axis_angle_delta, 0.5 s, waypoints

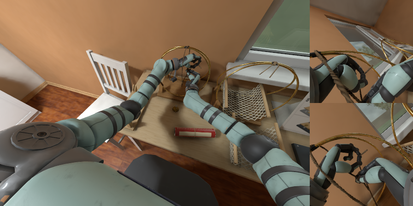R 663 82 931, 66 76 1, 75 -65 6, 0, tips 12 37 105, 17 42 105, 4 39 106. L 683 36 974, 48 -72 -51, -30 41 -86, 0, tips 15 -33 91, 16 -43 92, 5 -38 53. Base. Head 24 49. Camera 132 33 1353, 50 27 -83, 40 -91 -5

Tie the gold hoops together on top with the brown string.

right position: -3.3 -3.1 0.2; rotation: -0.94 -0.17 0.31 3.7; thumb: 0.2 1.1 -0.3; index: -0.1 -0.9 -0.3; middle: 0.0 -0.4 -0.2
left position: 0.0 0.0 0.0; rotation: 0.99 -0.03 0.17 0.1; gripper: 0.0; thumb: 0.1 -0.8 -0.4; index: 0.2 0.7 -0.4; middle: 0.0 0.0 0.0
base: 0.0 0.0 0.0
